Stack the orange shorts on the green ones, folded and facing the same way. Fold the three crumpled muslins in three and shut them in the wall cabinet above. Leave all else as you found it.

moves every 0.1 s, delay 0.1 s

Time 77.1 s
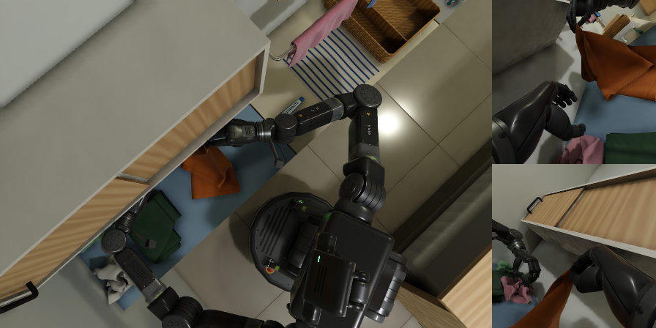C583 R478731297414550488450414494000t516549620i518559626m504554625r487550622l472552609e599752334 L424765269508585552461551423051t515486624i522420625m504420625r487420622l472418610e458742169

R494494487498490507500 L495497489504504497500t500501500i500499500m500499500r500499500
R493494486499490508500 L495497489504504497500t500501500
R493494485499489508500 L495497490504504497500t500502500i500499500m500499500r500499500l500499500
R493495485498489507500 L495497490504504497500
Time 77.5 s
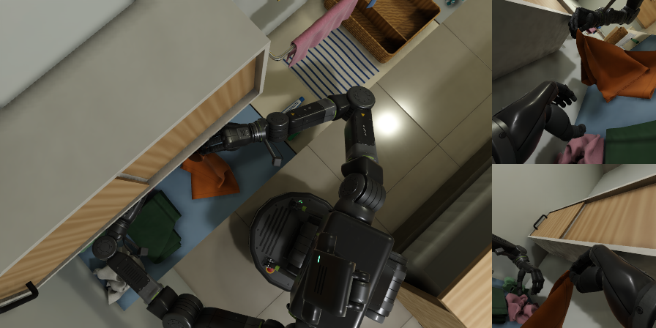C583 R475729290412539473462408490000t516549620i518559626m504554625r487550622l472552609e595755333 L421764264516581557459558430053t515487624i521419625m504419625r487419622l472417610e458742171

R493495486498491506500 L497497491504504497500
R496497491499494504500 L499498494
hold
R501499499
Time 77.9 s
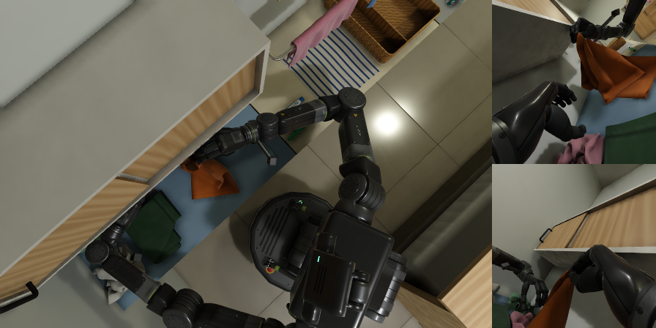C583 R472727285413531461471405487000t516549620i518559626m504554625r487550622l472552609e589757333 L420763262521577560458563435055t515488624i521419625m504419625r487418622l472416610e459741175

hold
hold
hold
hold
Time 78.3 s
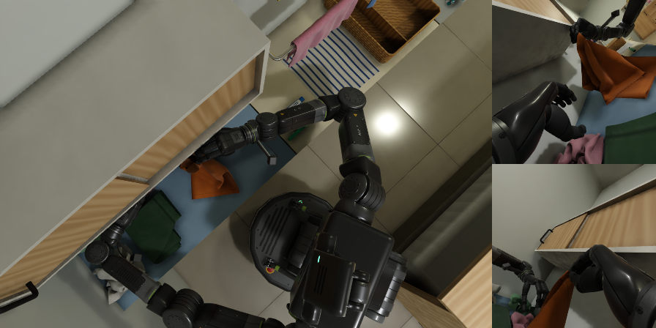C583 R472727284414531460472405487000t516549620i518559626m504554625r487550622l472552609e589757333 L420763261521577560457563435055t515488624i521419625m504419625r487418622l472416610e458741175

hold
hold
hold
hold
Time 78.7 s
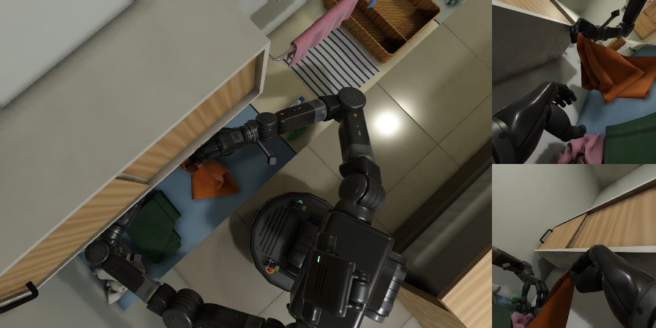C583 R472727284414531460472405487000t516549620i518559626m504554625r487550622l472552609e589757333 L420763261521577560457562435055t515488624i521419625m504419625r487418622l472416610e459741175

hold
hold
hold
hold
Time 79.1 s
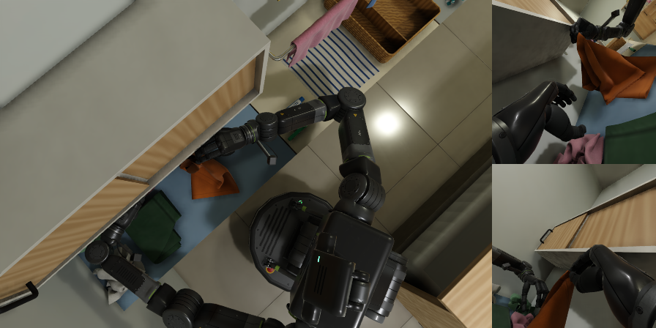C583 R472727284414531460472405487000t516549620i518559626m504554625r487550622l472552609e589757333 L420763261521577560457562435055t515488624i521419625m504419625r487418622l472416610e459741175

hold
hold
hold
hold
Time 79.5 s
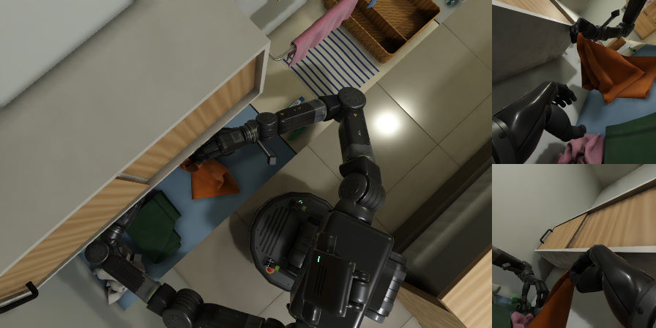C583 R472727284414531460472405487000t516549620i518559626m504554625r487550622l472552609e589757333 L420763261521577560457562435055t515488624i521419625m504419625r487418622l472416610e459741175

hold
hold
hold
hold
R505498493500497500500 L502497496500501499500
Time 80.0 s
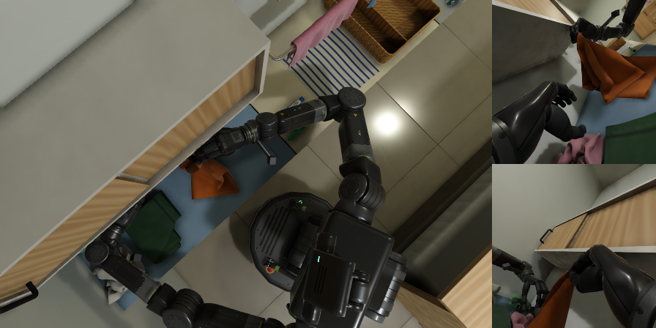C583 R472727284414531460472405487000t516549620i518559626m504554625r487550622l472552609e589757333 L420763261521577560457562435055t515488624i521419625m504419625r487418622l472416610e459741175

R510498486501494499500 L503496493499501499500
R511498483501492499500 L504496491499501499500
R511498483501492499500 L505497490499501499500
R510498484501492498500 L505496490499502499500
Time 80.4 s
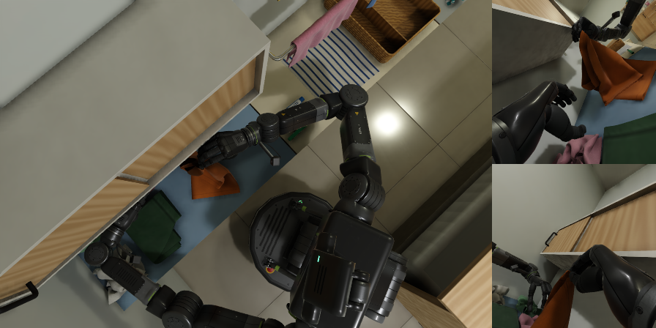C583 R474727281416532456472405485000t516549620i518559626m504554625r487550622l472552609e590753334 L420762260523578559457562434055t515488624i521419625m504419625r487418622l472416610e458741173

R510497484501492498500 L504495490e498497491
R509496484501492498500 L504495489500501499500e498497489
R509495482502493498500 L505495488500501498500e499500489
R508493482502493498500 L505496487500501498500e499503489
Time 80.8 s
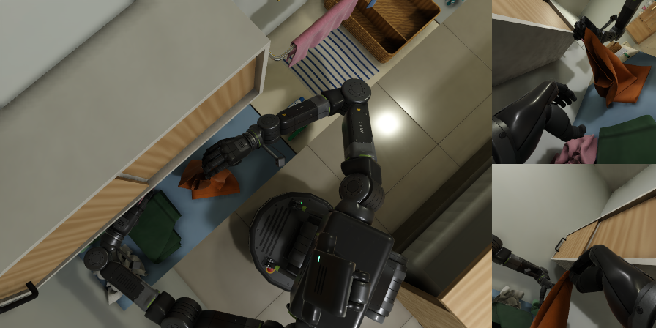C583 R479726273424535445472406480000t516549620i518559626m504554625r487550622l472552609e590747337 L422761256525578557457562435055t515488624i521419625m504419625r487418622l472416610e457741168

R507491482502493498500 L505495487501501498500
R506489484502494498500 L506495487501501498500
R505488485502494497500 L507495487501502498500
R504486488503494497500 L508495488501502498500
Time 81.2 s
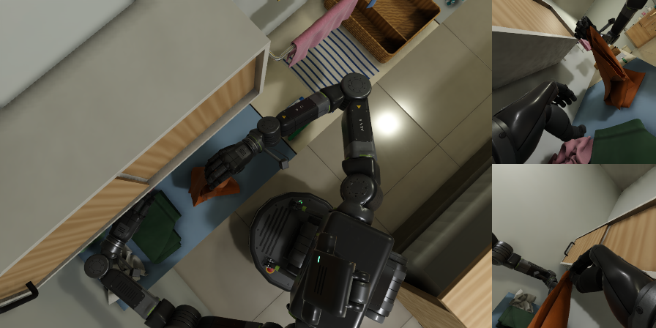C583 R481724267430538440471408475000t516549620i518559626m504554625r487550622l472552609e588740339 L424759251528577558458564436055t515488624i521419625m504419625r487418622l472416610e457743162

R503483491504495497500 L508495490501502497500
R501480494503496496500 L509496490501502497500
R501479495503497497500 L508497491501501497500
R501486497502498498500 L505498494
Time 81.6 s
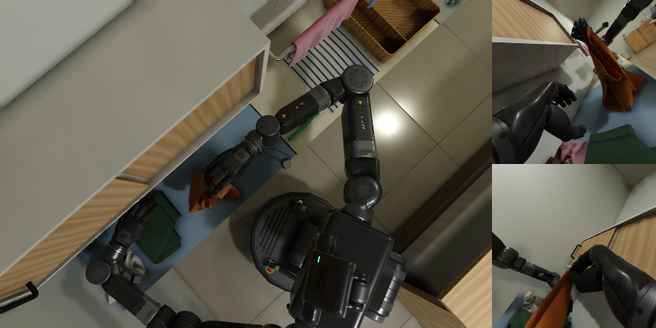C583 R483717262437545436468411468000t516549620i518559626m504554625r487550622l472552609e585728341 L428758246533575558458566438055t515488624i521419625m504419625r487418622l472416610e458744157

hold
L501498499
hold
hold
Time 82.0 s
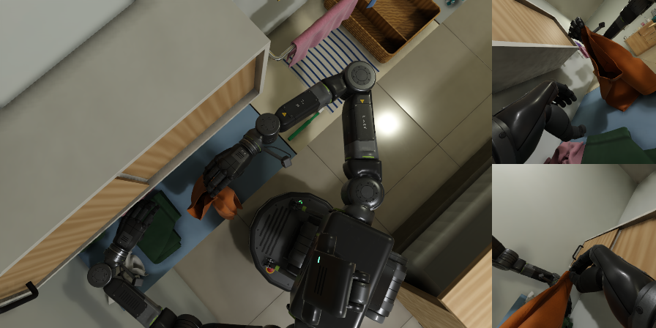C583 R483714261439547436467412466000t516549620i518559626m504554625r487550622l472552609e584723341 L429757245534574558460567438055t515488624i521419625m504419625r487418622l472416610e458745155

L501499499
hold
R501499498
hold
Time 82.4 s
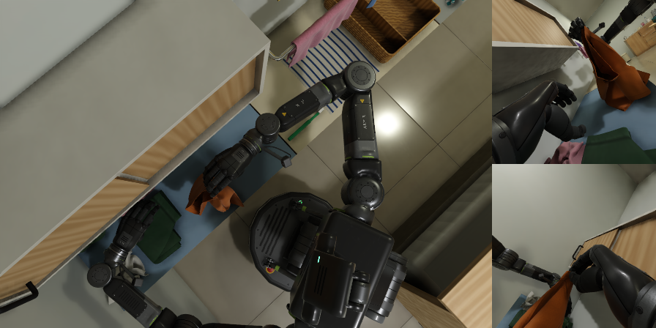C583 R483714261439547436467412466000t516549620i518559626m504554625r487550622l472552609e584723341 L429757245534574558459567438055t515488624i521419625m504419625r487418622l472416610e458745155

hold
hold
hold
hold
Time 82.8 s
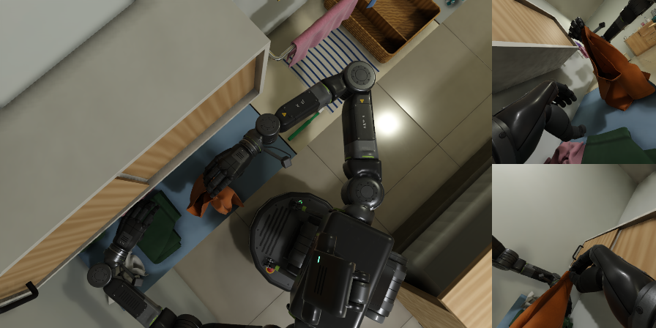C583 R483714261439547436467412466000t516549620i518559626m504554625r487550622l472552609e584723341 L429757245534574558459567438055t515488624i521419625m504419625r487418622l472416610e458745155

hold
hold
hold
hold
